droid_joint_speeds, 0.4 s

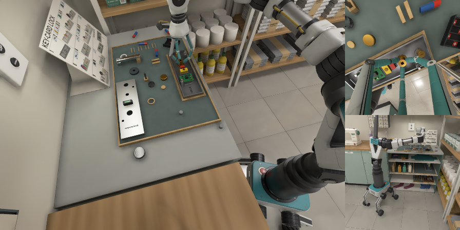R joints 118 55 -95 78 -84 100 -38, 635 -342 903, -1 -3 -100, -48 -88 3, 19, tips 0 -16 199, 13 8 200, -13 7 199. Torso joints 188. Base. Camera 476 307 1466, 19 -50 -84, -97 -24 -7

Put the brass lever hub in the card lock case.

[0.00, 0.00, 0.00, 0.00, 0.00, 0.00, 0.00, 0.84, 0.000, -0.025, 0.003, 0.033, 0.018, 0.008, -0.033, 0.018, 0.006, 0.000, 0.000, 0.000, 0.000]
